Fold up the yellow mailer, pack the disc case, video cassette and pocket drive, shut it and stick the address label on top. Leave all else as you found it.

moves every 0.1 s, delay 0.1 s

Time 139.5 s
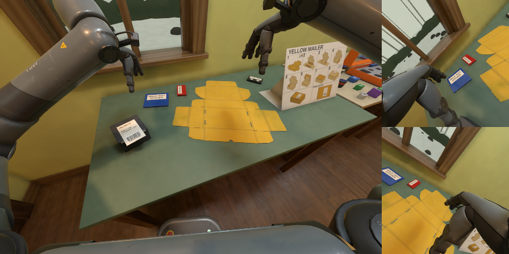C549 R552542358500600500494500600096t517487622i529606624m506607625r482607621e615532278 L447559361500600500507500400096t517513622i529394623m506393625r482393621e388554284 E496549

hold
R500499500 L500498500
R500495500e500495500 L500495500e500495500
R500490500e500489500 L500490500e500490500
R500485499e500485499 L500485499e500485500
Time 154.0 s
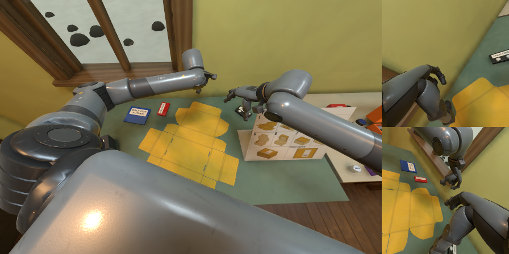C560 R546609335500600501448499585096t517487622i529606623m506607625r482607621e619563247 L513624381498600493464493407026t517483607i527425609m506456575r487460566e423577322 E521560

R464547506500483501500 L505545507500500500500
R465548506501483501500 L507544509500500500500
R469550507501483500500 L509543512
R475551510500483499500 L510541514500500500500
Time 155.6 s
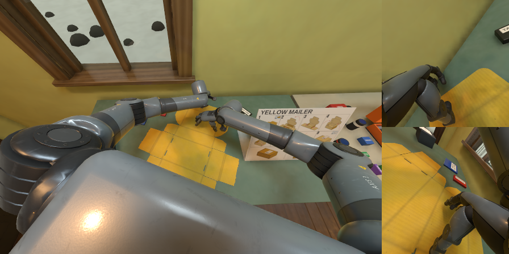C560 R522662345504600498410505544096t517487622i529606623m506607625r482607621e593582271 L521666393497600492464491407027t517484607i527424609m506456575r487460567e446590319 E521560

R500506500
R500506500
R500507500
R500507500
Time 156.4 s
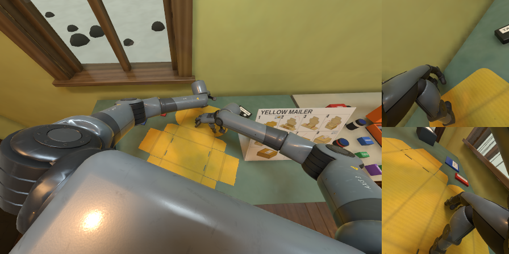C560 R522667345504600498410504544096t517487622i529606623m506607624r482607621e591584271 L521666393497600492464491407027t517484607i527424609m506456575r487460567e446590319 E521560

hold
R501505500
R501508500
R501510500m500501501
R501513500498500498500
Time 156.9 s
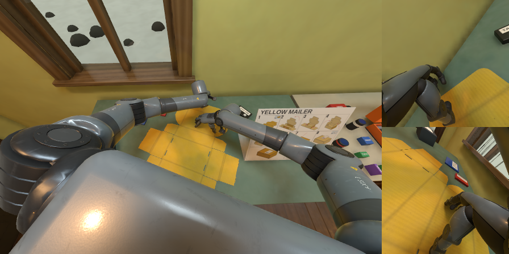C560 R522668346503600499410503544096t517487622i529606623m506606624r482607621e591585271 L521666393497600492464491407027t517484607i527424609m506456575r487460567e446590320 E521560

R501515500m500502501
R502516499m500503501
Rm500504502 L500502503
Rm500505502
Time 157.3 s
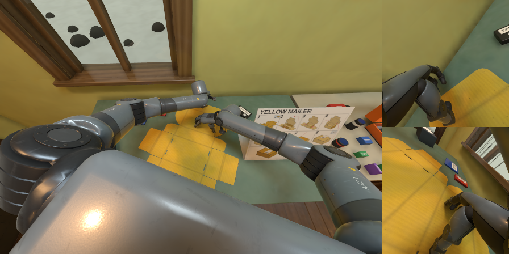C560 R521668347501600501410500543096t517487622i529606623m506604623r482607621e590586271 L521665393497600492464492407027t517484607i527424609m506456575r487460567e446591320 E521560

Rm500505502
R502515499m500506502
hold
R502517499m500507502 L500504503
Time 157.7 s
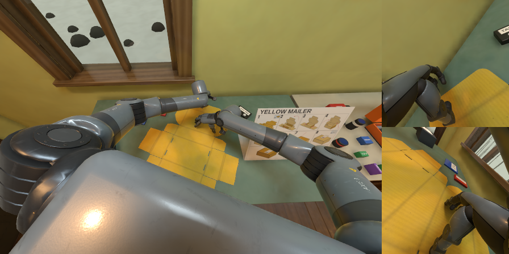C560 R522668347500600502410499543096t517487622i529606623m506605624r482607621e590586271 L521665394497600492464492407027t517484607i527424609m506456575r487460567e446591320 E521560

R501519499m500507501 L500506503
L500507502
Rm500508501 L499508503e501498501
Rm500509501 L499508504
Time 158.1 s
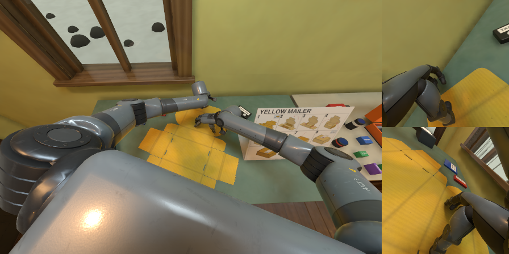C560 R521668347499600502410498543096t517487622i529606623m506605625r482607621e590586271 L521667393497600492464492407027t517484607i527424609m506456575r487460567e446591321 E521560

L499507504
L499507502
Rm500510500 L499507503
R501519500m500510500 L499507503
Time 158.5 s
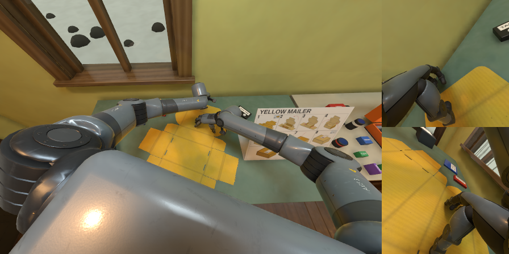C560 R521669347499600503410498543096t517487622i529606623m506605625r482607621e590586271 L521669393497600492464492407027t517484607i527424609m506456575r487460567e447591321 E521560

Rm500511500 L499507503
L500507503
Rm500512500 L500507503
Rm500512499 L500508503
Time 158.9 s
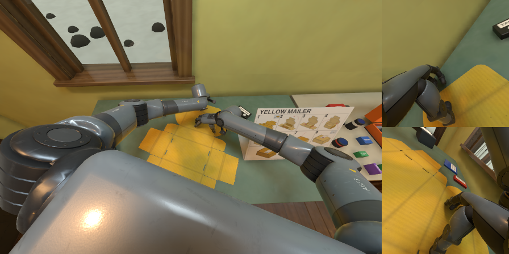C560 R522669347499600503410498543096t517487622i529606623m506605625r482607621e590586271 L521671393497600492464492407027t517484607i527424609m506456575r487460567e448592320 E521560

L499508503
Rm500513499 L499507504
L499507504
Rm500513499 L499507503
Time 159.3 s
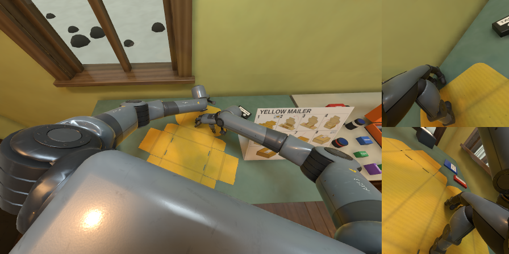C560 R522669347499600503410498543096t517487622i529606623m506606625r482607621e590586271 L521673393497600492464492407027t517484607i527424609m506456575r487460567e449592320 E521560

L499503503
hold
Rt500499500m500513499
hold
Rm500514499
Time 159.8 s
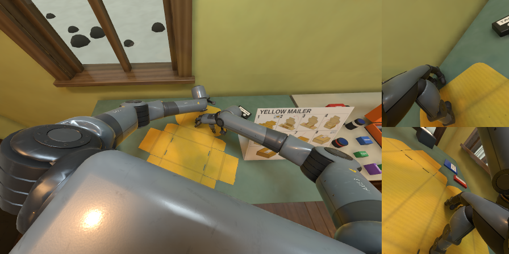C560 R522669347499600503410498543096t517487622i529606623m506606625r482607621e590586271 L521673393497600492464492407027t517484607i527424609m506456575r487460567e449592320 E521560

Rm500514498
hold
L498504502
R501517498m500499501 L496504499
R501518498t500503501m500496502 L496504497499499500500
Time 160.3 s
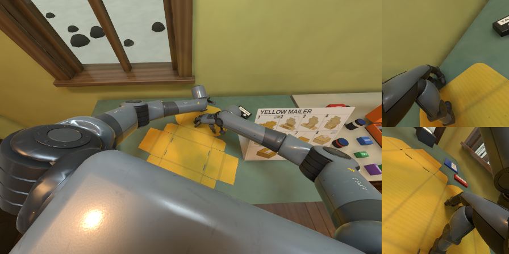C560 R522669347500600501410500544096t517485621i529606624m506620622r482607621e590586271 L521673393497600492464492407027t517484607i527424609m506456575r487460567e449592319 E521560

Rm500493503 L497504497
Rt501504501m500490504 L497504497
R501519498m500487504 L497504496i500502500
Rt500505502m500485504 L500503503i500504499
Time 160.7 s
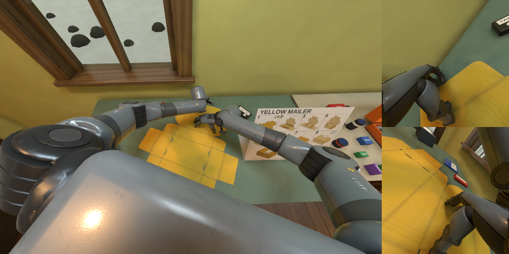C560 R522669347500600501410499544096t517484621i529606624m506620622r482607621e590586271 L519672391497600492465492407029t517484607i527421609m506456575r487460567e446593318 E521560

Rt500506503m500483505 L501504505i499507499
Rt500508503m500481505
Rm500479505 Li500505499
Rt500509503i500502499m500477505
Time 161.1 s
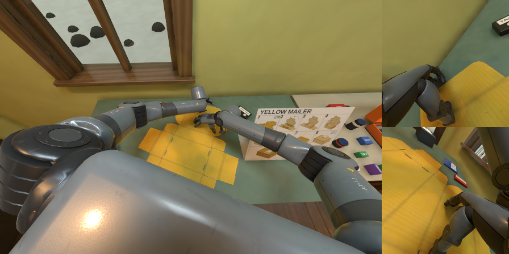C560 R521669347499600502410499544096t517484621i529605624m506618622r482607621e590586271 L520672391497600492465492407028t517484607i527423609m506456575r487460567e447593319 E521560

Ri500503499m500475505
Rt500510503m500473505 L499504500
Rt501511503m500471504 L499505497i500505499
Ri500504498m500469504 L497505494
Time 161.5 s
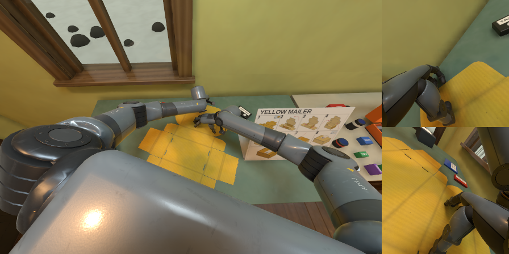C560 R521669347499600502410499543096t517484621i529604624m506617622r482607621e590586271 L520672391497600492465492407028t517484607i527422609m506456575r487460567e447593318 E521560

Rt501512503m500468504 L497504494500501500500i499507499
Ri501506498m500468504 L498503496500501500500
Rt501512503i501508497m500468503 L499501497501500500500i499512498
Rt501512503m500467503 L499498497502500499500i499513497
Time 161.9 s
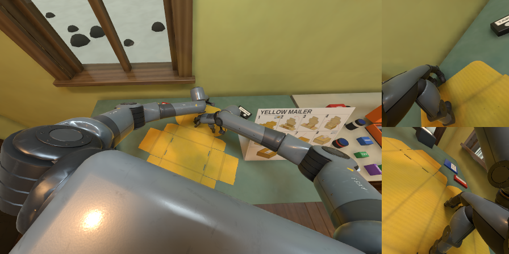C560 R521669347499600502410499543096t517487621i529603625m506613623r482607621e590586271 L519672390498600493465493407030t517484607i527418610m506456575r487460567e445593317 E521560

Rt501513504i501506498m500467503 L498496496503501498500i499514497
Rt501514504i500501500m500467504 L498494496504501498500i499515496
Ri500498501m500466504 L497494495504500499500i499517495
Rt501514503i500496501 L497494493505500499500i498518495
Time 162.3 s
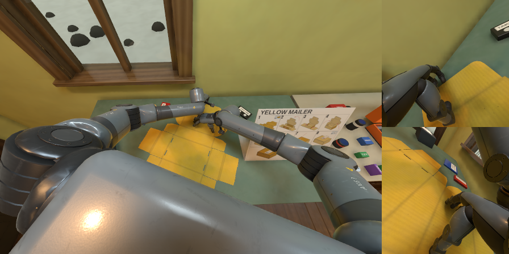C560 R520669347499600502410498543096t517488622i529610622m506611623r482607621e590586271 L519668389500600500464500407030t517484607i527418611m506456575r487460567e441594316 E521560

Ri500497501m500466503 L496494491505501498500i498518494
L495494490505501498500i498519493
L495495488505500498500i498520493
L494498487505500498500
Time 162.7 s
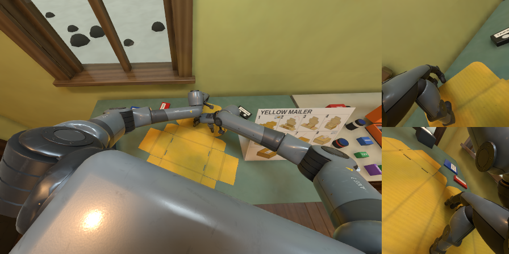C560 R520669347499600502410498543096t517490623i529606623m506610624r482607621e590586271 L519663387504600509465510407029t517484607i527420610m506456575r487460567e435595314 E521560

L493501486504501499500i498518494
L493503486504501499500
Rt501510503 L494507490
Rm500466502
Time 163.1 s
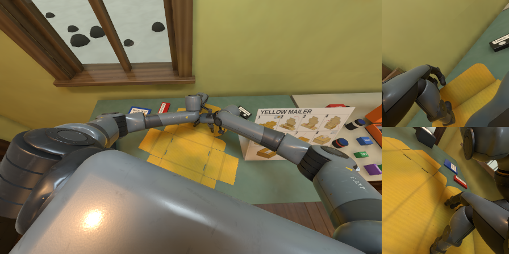C560 R520669348500600502410499543096t517491623i529606623m506610624r482607621e589586272 L517659383508598518465519408023t517484607i526431604m506456575r487460567e429597310 E521560

R509522495t501509502 Li499505501
R509523495t501508502m500466502 Li500501503
Rt501507502 L497511501499500501500i500498504
Rt501507502 Li500496506
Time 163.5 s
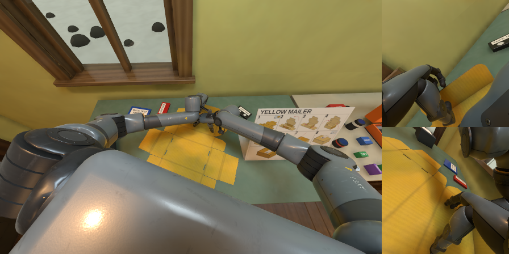C560 R520669348500600503410498543096t517491623i529606623m506609624r482607621e589586272 L517659382508598517465519408021t517484607i526436602m506456575r487460567e428598310 E521560

Rt501506501 Li500494507
Rt501505501 Li500494507
Li500496505
Rt501505501 L498512499
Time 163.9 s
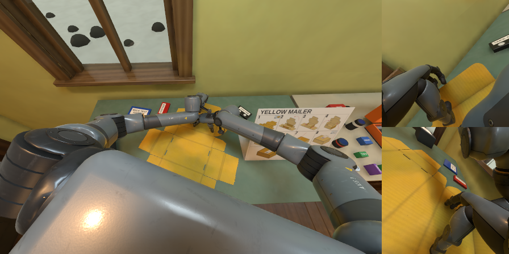C560 R520669348499600503410498543096t517490622i529606623m506609624r482607621e589586272 L517659383508598518465520409028t517484607i527422610m506456575r487460567e428598309 E521560

hold
Li499508499
Li499510498
Rt502506502 Li499512497
